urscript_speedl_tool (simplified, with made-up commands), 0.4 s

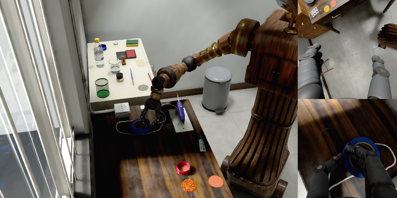R -27 1147 1264, -26 81 -52, -95 -14 26, 10, tips 0 -16 143, 23 5 143, 0 11 148, -23 12 146. L 792 811 923, -36 91 -19, 23 28 93, 126, tips 0 76 145, 23 -74 147, 0 -74 147, -23 -74 147. Camera 1953, -1 61 79, 100 2 0

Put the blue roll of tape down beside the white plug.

right: speedl(in_tool([-0.030, 0.001, 0.003, -0.14, 0.24, -0.43]), a=5)
right: rq_move(255)
right: set_thumb([0.000, 0.000, 0.000])
right: set_index([0.000, 0.000, 0.000])
right: set_middle([0.000, 0.000, -0.003])
right: set_ring([0.000, 0.000, 0.000])
left: speedl(in_tool([0.001, 0.000, 0.000, 0.00, 0.00, 0.00]), a=5)
left: rq_move(0)
left: set_thumb([0.000, 0.000, 0.000])
left: set_index([0.000, 0.000, 0.000])
left: set_middle([0.000, 0.000, 0.000])
left: set_ring([0.000, 0.000, 0.000])
